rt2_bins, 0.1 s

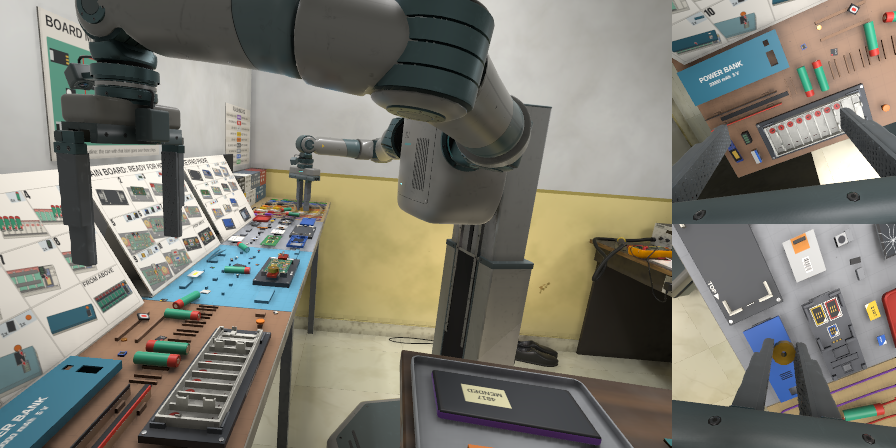R 326 -616 78, 0 -1 -100, 68 -74 0, 24. L 675 401 215, -1 0 -100, -47 -88 0, 128. Base. Camera 533 894 352, -22 -95 -21, -97 21 7

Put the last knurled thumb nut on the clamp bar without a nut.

0 135 147 128 128 128 158 254 128 128 128 128 128 128 0 128 128 128
